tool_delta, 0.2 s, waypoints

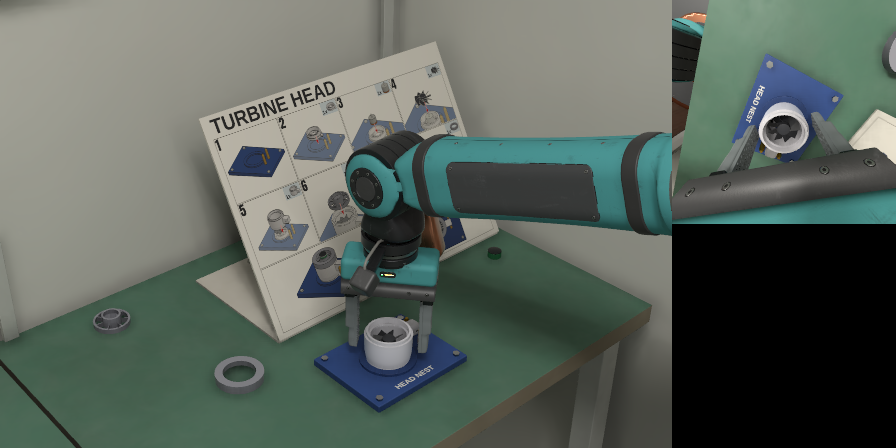R 60 744 1000, 0 100 0, -99 0 17, 74. Camera 787, 0 50 86, 100 1 0

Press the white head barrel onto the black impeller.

R500501499
